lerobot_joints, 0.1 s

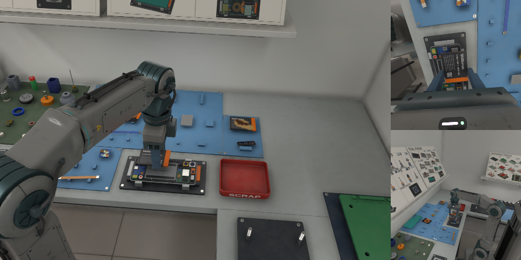R joints 24 -7 -12 106 -2 83 -114, 328 -204 50, -2 1 -100, 98 -19 -2, 57. Torso joints 159. Base. Camera -253 -221 666, 73 -9 -67, -10 -99 3
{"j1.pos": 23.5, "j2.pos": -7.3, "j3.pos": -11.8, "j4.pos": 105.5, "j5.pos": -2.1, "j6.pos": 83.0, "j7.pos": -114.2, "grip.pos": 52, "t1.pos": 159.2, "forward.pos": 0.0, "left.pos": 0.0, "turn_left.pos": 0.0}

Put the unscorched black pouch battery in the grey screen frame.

{"j1.pos": 24.7, "j2.pos": -9.0, "j3.pos": -13.9, "j4.pos": 108.0, "j5.pos": -2.4, "j6.pos": 81.0, "j7.pos": -117.8, "grip.pos": 48, "t1.pos": 159.2, "forward.pos": 0.1, "left.pos": 0.0, "turn_left.pos": 0.0}
